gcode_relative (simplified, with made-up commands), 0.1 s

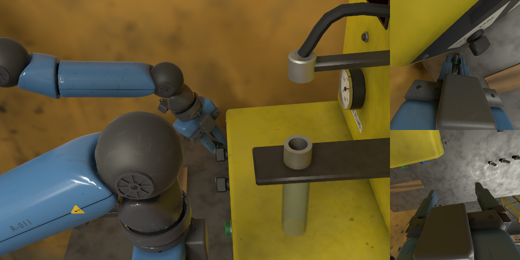R 683 -216 264, 0 0 -100, 0 -100 0, 94. L 723 283 36, 41 4 -91, -67 -66 -33, 19. Camera 767 -487 738, -9 76 -64, 99 2 -12

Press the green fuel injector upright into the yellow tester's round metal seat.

T1 G91 G1 X0.0 Y-0.1 Z0.0
T2 G91 G1 X-6.6 Y-1.1 Z15.9 A-1.8 B-1.4 C0.0 S0.0
